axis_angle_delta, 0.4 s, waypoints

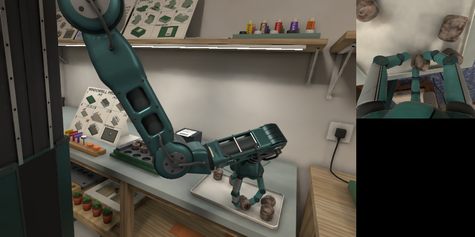R 455 201 31, 0 0 -100, 39 -92 0, 36, tips 0 -24 152, 24 14 153, -24 14 153. Base. Camera 289 -395 421, -9 97 -24, 99 12 7

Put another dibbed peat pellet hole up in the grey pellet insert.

position: 0.3 0.5 0.0; rotation: 0.00 0.01 -1.00 15.7; gripper: 2.2; thumb: 0.0 -0.2 0.1; index: -0.4 -0.2 -0.1; middle: 0.2 -0.1 0.0
base: 0.0 0.0 0.0
